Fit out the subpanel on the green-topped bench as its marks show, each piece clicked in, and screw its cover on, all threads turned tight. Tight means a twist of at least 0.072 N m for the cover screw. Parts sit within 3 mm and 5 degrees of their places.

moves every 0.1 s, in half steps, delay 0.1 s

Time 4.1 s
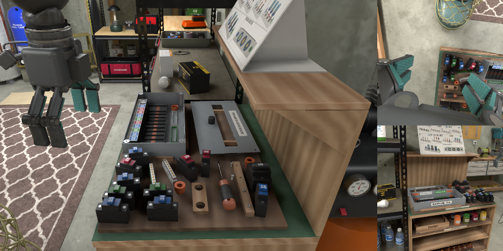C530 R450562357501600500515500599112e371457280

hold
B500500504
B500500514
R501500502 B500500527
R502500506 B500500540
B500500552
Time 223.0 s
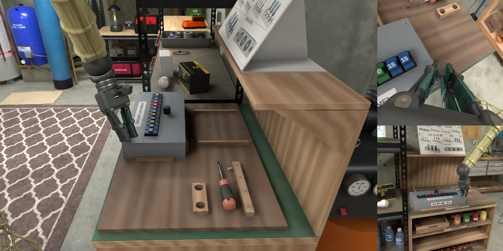C530 R455612430537587466431501428015e430469373

R547476494500486500500
R578484492502478499500e517504453
R600488488501472497510e525512444
R609494485501470496500e527516446
R611496484501468496500e526518448
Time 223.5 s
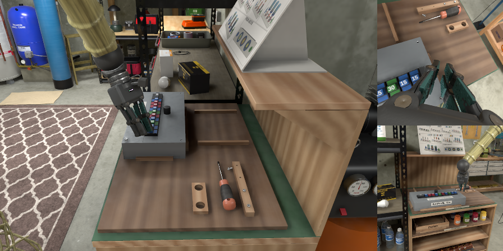C530 R471605428542587472442502418015e433469363

R612496486500468494500e526520453
R614498485499468492500e525522457
R614500485499468490500e525524462
R612502488499468490500e526526465
R612508486499468490500e527530469
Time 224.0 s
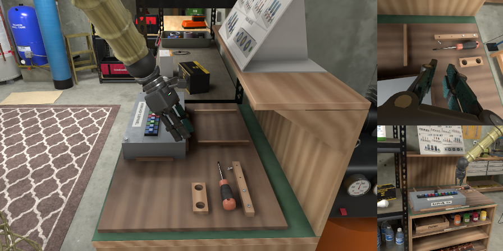C530 R501605424552584485468503405025e440475350

R612512486496468489500e529534475
R608524487496470489500e532542482
R600534490496472489500e533544491
R577546490497478491500e534546499
R547546496499486492500e527538505
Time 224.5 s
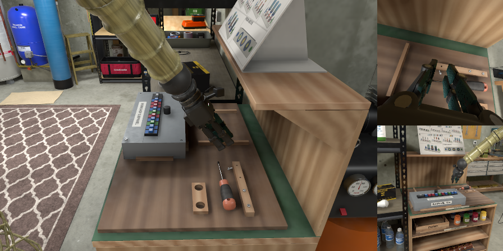C530 R531610420562579498496501400025e448485345

R521536499e519528506
R505522502e510516505
R499510503499498498500e505508502
hold
hold
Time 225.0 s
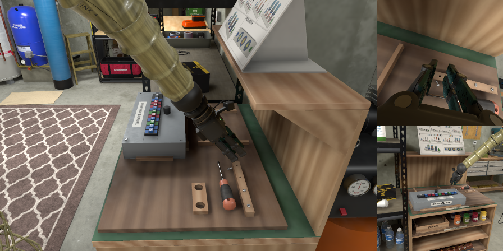C530 R537618419564576502502500400025e453491346

hold
hold
R498502501499500498500
R496504499500500494500
R495506498500500489500
R494508496501498485500
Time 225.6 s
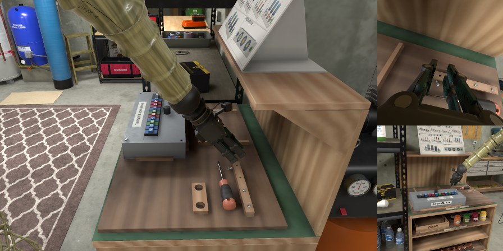C530 R537619419567574502502500400025e453492346

R492510496502498482500
R490510495502498480500
R492510494501498478500
R492510494499498479500
R492510496500498483500
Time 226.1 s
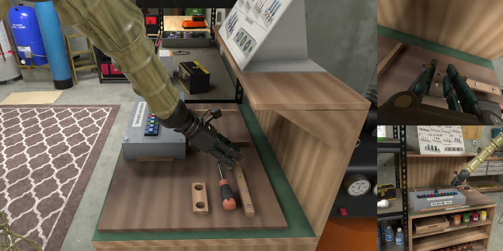C530 R535621418578563504504501400025e455495344

R493506498501498485500
R495504498500498489500
R496504499500498494500
hold
R498500501499500498500
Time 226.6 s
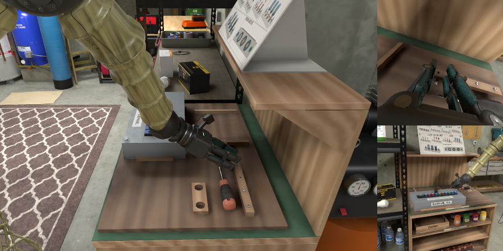C530 R534623417584553505506500400025e458499343

hold
hold
hold
R500504500
R502510499
R500514500
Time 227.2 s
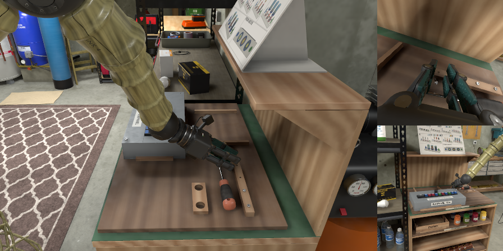C530 R534624417585553505506500400025e458500344

R500516500e508516499
R498514501
R498508501
hold
R500504500
R500504500500500500475
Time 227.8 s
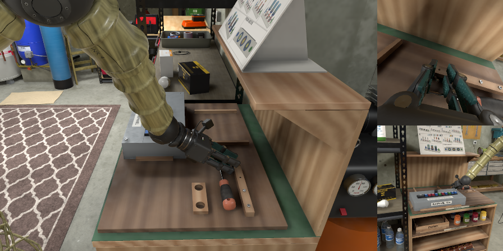C530 R534627417585553505506500400024e459503344

hold
hold
hold
hold
hold
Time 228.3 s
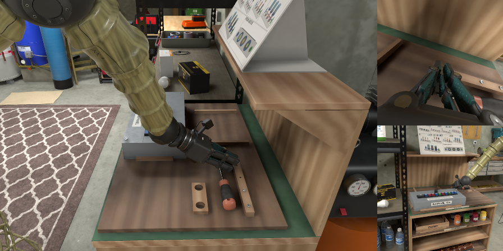C530 R534627417585552506506500400007e460503344

R499492498
R499480498
R494464500
R485458501
R468464499e485472486
R448478497e486478486
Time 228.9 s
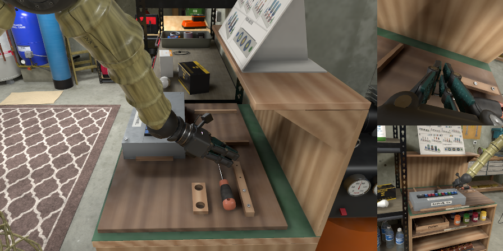C530 R533621417585553505506500400007e457498343

R432490494e488482489
R421498494e490486495
R420506495e496492501
R428516496e501500508
R453530498e508514512
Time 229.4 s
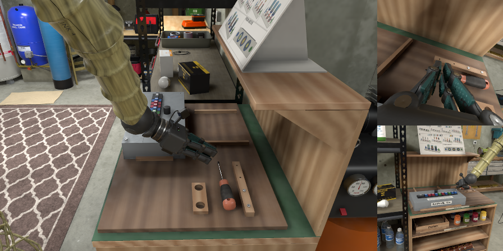C530 R514618415585553506506500400007e454493340

R472538499e515524514
R487532500e515522512
R494522500e509518507
R498512501
R498506501
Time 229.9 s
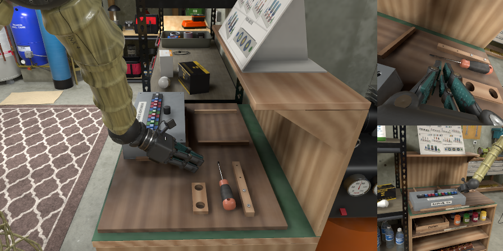C530 R507626415585553505506500400007e457498343

hold
hold
R501500502
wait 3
R498500501500500500517
hold
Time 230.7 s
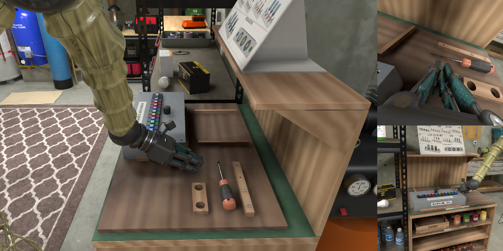C530 R507627415585553505506500400007e457498343

hold
hold
hold
hold
R500488500
R500476500501502502500
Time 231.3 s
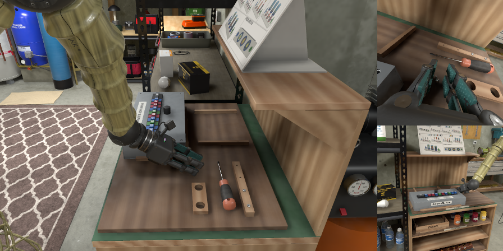C530 R507627415585553505506500400024e457498343

R498470501510508505500
R498474501523514511500
R497482499534524518500e501508436
R497490497540532522500e505520430
R497494497542536523500e506524432
